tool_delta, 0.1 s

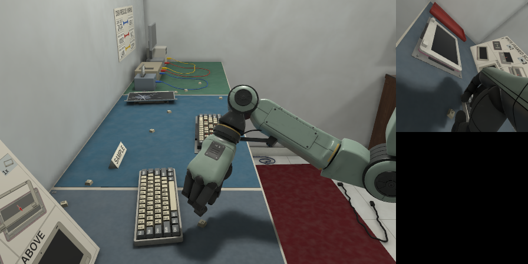R 17 457 595, -20 98 2, -48 -8 -87, 10, tips 22 35 129, 24 77 131, 8 53 90, -13 48 80. Base. Camera 505, 0 41 91, 100 0 0

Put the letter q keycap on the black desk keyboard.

R496503520507515502499t500500500i500500500m500500500r500500500 B500500500
